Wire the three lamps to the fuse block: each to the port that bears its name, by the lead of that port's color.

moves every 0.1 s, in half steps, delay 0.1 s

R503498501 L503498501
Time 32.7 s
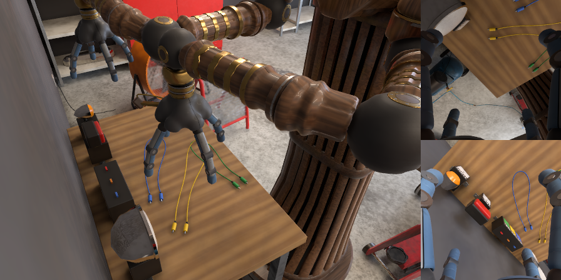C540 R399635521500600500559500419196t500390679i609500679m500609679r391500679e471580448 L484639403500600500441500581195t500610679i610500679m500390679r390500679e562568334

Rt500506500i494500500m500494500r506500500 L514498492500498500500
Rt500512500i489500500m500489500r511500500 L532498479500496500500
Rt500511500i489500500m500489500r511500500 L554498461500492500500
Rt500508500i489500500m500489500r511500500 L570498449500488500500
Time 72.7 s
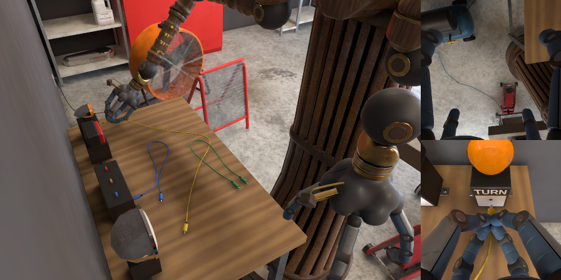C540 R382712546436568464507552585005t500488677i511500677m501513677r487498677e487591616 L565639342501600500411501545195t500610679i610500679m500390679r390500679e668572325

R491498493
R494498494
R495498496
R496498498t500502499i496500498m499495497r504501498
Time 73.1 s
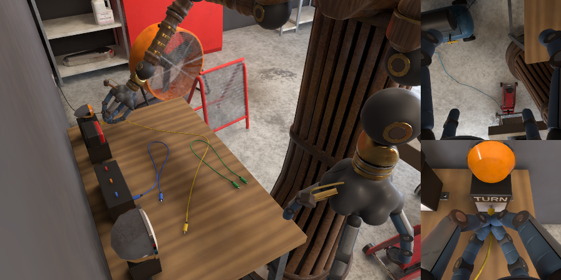C540 R380712545436568464507552585005t500488677i511500677m501513677r487499677e485591614 L565639342501600500411501545195t500610679i610500679m500390679r390500679e668572325

hold
hold
R495494496m499494497r505501498
R491492493t500503498i495500497r506501497
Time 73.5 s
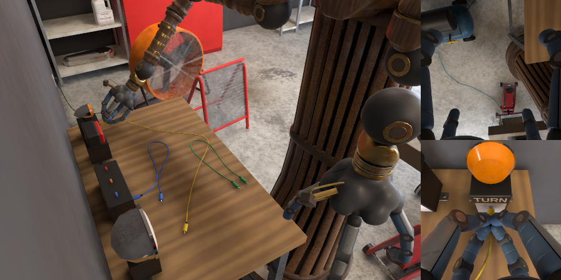C540 R379712545436568464507552585006t500488677i511500677m501513677r486499677e484591614 L565639342501600500411501545195t500610679i610500679m500390679r390500679e668572325

R489492490t500503499i496500498r505501498
R489492490t500502499
R487494489t500502499m500494497
R484494489
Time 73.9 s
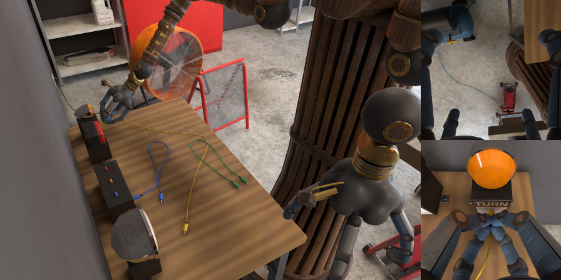C540 R378711544436568464507552585006t500488677i511501677m499514678r486500678e482589613 L565639342501600500411500545195t500610679i610500679m500390679r390500679e668572325

R481494488r506500497
R480494486
hold
R485500490
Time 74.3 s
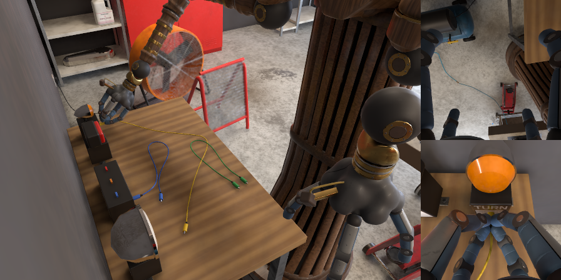C540 R377711543437569464508552585009t500489677i511501677m497517679r483502679e480588611 L565639342501600500411500545195t500610679i610500679m500390679r390500679e667572325

R494504497t500499500i499499500m503493497r505498497
R505506504
R510506506r505499498
R513504506i499499499
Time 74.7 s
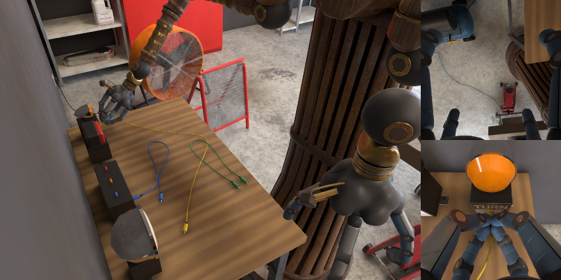C540 R377712543437569464507551585008t500488677i511501677m499515678r485500678e481589611 L565639341501600500411501545195t500610679i610500679m500390679r390500679e667572325

R514500504t500499501i501500500m500499499r500501500
R512498505t500495501i506500501m499504501r495501501
R509494504t500493501i508500501m499507501r493501501
R508490502t500494501i507500501m499507501
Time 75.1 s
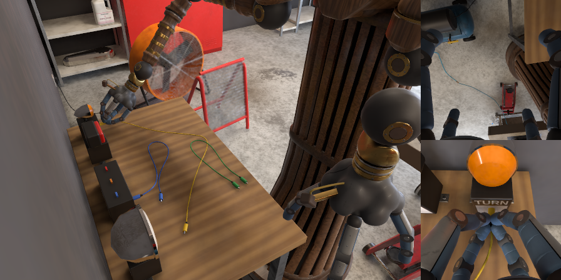C540 R379712544436568464507552585009t500486678i514500678m501514678r486500677e483590613 L565639341501600500411501545195t500610679i610500679m500390679r390500679e668572325

R512486505r496500501
R519482509
R530482515
R533486517
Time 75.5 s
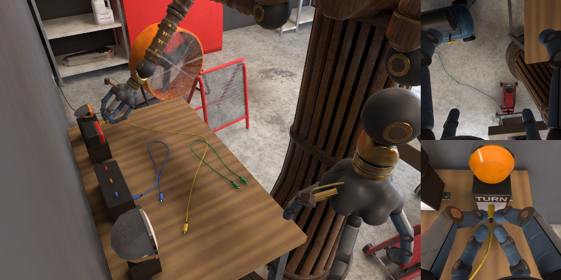C540 R381710545436568464507552585021t500480679i520500679m500521679r480500679e486588615 L565639342501600500411501545195t500610679i610500679m500390679r390500679e668572325

R523494512
hold
hold
hold
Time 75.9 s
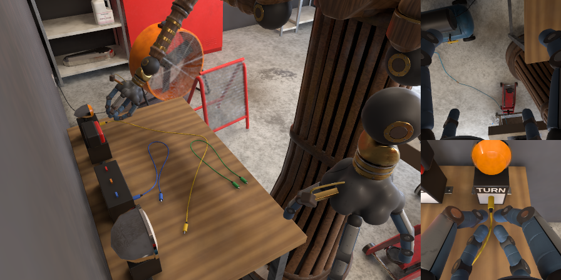C540 R386708548436568464507552585022t500480679i520500679m500521679r480500679e490587618 L565639342501600500411500545195t500610679i610500679m500390679r390500679e668572325

R514486485500496500500
R532476467500492500500e504480502
R547474447500488500500e504482502
R559480430500484500500e495486496
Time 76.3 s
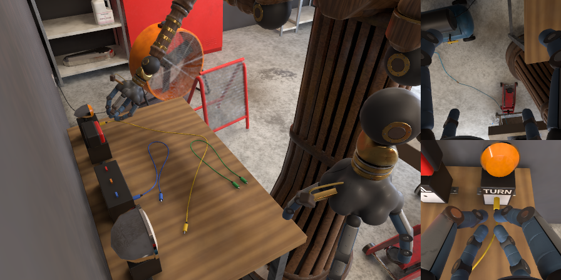C540 R389706544437568462504552585022t500480679i520500679m500521679r480500679e490585618 L565639342501600500411501545195t500610679i610500679m500390679r390500679e668572325

R566486419500482500500
R569490413500480500500
R569490413500480500500
R570494414500480500500
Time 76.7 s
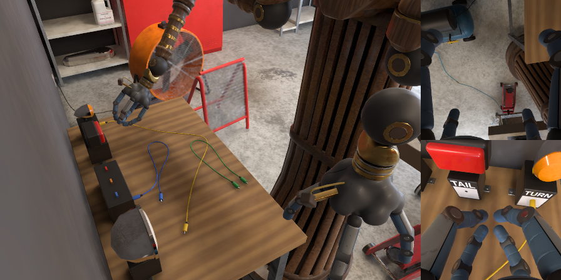C540 R402703527443568454493552585022t500480679i520500679m500521679r480500679e489581617 L565639342501600500411501545195t500610679i610500679m500390679r390500679e668572325

R570496414500480500500
R570498414499480498500e468500477
R570498414499480498500e467504475
R569498415500480500500e463510468
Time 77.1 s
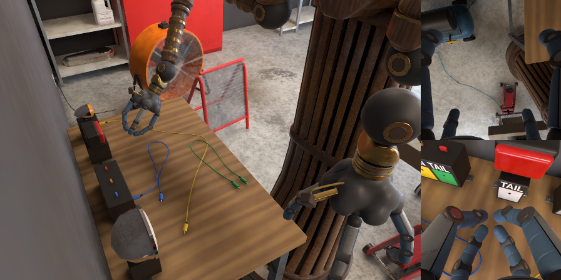C540 R418702508450568447481552584022t500480679i520500679m500521679r480500679e483580613 L565639342501600500411501545195t500610679i610500679m500390679r390500679e668572325

R569500415502480499500e458508464
R569500415502480499500e453510456
R569502413499480498500e449510453
R569504413499480498500
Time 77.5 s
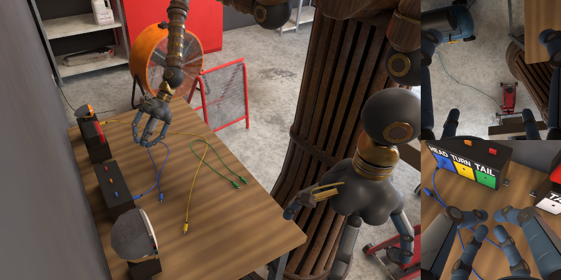C540 R433703489458569441469551580022t500480679i520500679m500521679r480500679e475582606 L565639341501600500411501545195t500610679i610500679m500390679r390500679e668572325

R569504415500480500500
R569506415500480500500
R568504414500480500500e447522429
R569506413500480500500e447526422
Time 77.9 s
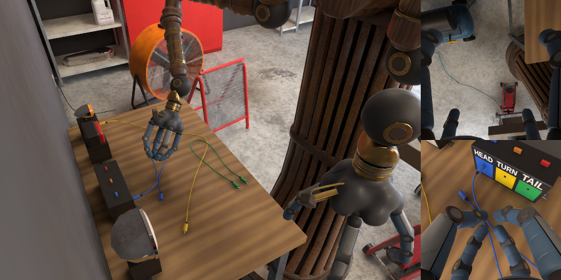C540 R448704470468569435457551575022t500480679i520500679m500521679r480500679e463586593 L565639341501600500411501545195t500610679i610500679m500390679r390500679e668572325

R568508414502480499500e447524415
R568510414502480499500e450524411
R566512415499480498500e454524406
R564514416500482500500e458528402
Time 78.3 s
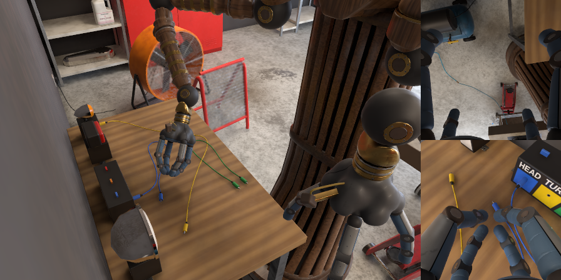C540 R463706451478569431447550568022t500480679i520500679m500521679r480500679e452591575 L565639341501600500411501545195t500610679i610500679m500390679r390500679e668572325

R561518418500482500500
R555522424500484500500
R540524442500488500500
R525524460500492500500
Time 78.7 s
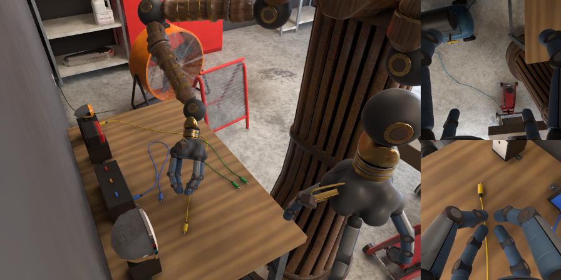C540 R476710432488570429438550560022t500480679i520500679m500521679r480500679e444598554 L565639341501600500411501545195t500610679i610500679m500390679r390500679e668572325

R512514481
hold
hold
hold
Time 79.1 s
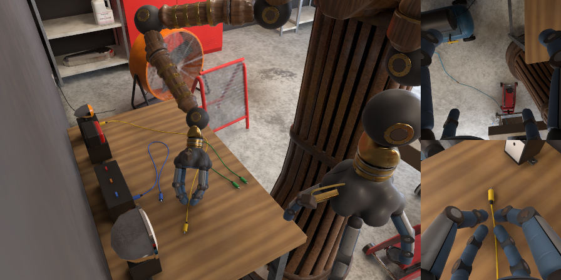C540 R480714426490570429436550558022t500480679i520500679m500521679r479500679e443602547 L565639341501600500411500545195t500610679i610500679m500390679r390500679e668572325

hold
hold
R499500503
R498500504
hold
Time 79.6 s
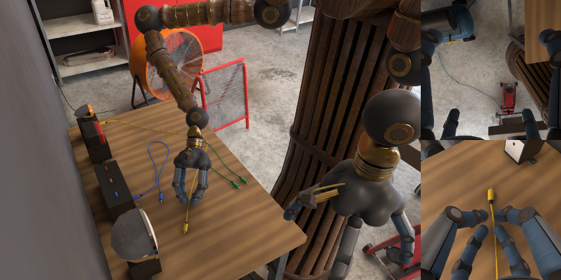C540 R480714427490570429436550558022t500480679i520500679m500521679r480500679e443602547 L565639341501600500411500545195t500610679i610500679m500390679r390500679e668572325

hold
hold
R497506472
R492514440499498498500
R493516425e493520432
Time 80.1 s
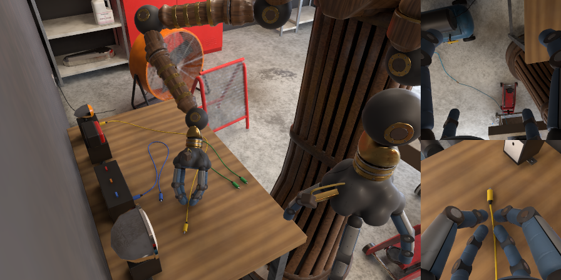C540 R479714425490569429436550558022t500480679i520500679m500521679r479500679e443602545 L565639341501600500411500545195t500610679i610500679m500390679r390500679e668572325

R493516432500498500500e495516436
R496516461
R499518491
R503514505
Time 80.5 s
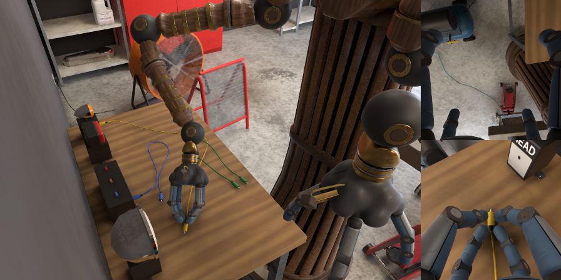C540 R477719410492570429436551557022t500480679i520500679m500521679r479500679e442606532 L565639341501600500411500545195t500610679i610500679m500390679r390500679e668572325

R501510506t500503500i497500500m500498500r502500500
R500510504t500505500i495500500m500496500r505500500
R500512504t500505500i495500500m500495500
Rm500496501r504500501
